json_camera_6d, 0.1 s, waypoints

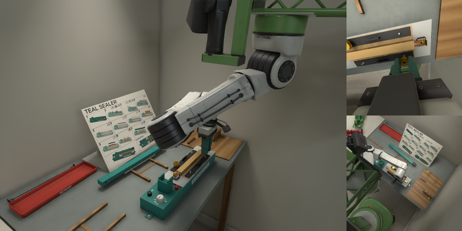R 147 151 1015, -3 93 37, 54 -30 79, 23. Base. Camera 617, 3 -93 -37
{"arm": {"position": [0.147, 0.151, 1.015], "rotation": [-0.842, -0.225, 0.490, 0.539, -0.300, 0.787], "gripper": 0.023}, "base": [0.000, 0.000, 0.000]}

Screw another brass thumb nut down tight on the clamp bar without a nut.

{"arm": {"position": [0.146, 0.163, 1.020], "rotation": [-0.842, -0.225, 0.490, 0.539, -0.300, 0.787], "gripper": 0.000}, "base": [0.000, 0.000, 0.000]}
